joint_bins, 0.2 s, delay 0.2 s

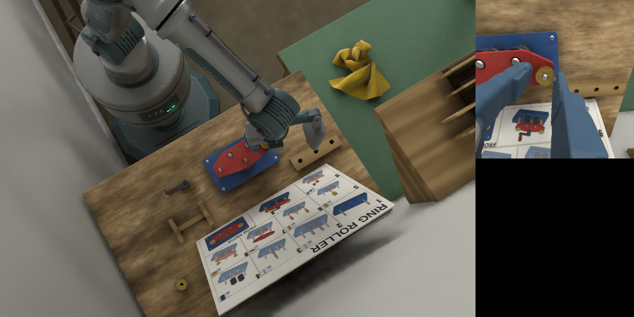R joints -23 15 102 3 59 42, 498 207 107, 3 6 -100, 35 94 7, 34. Torso joints 39. Camera 633 26 1033, -15 9 -98, 52 85 0

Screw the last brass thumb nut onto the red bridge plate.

146 130 122 131 137 68 118 128
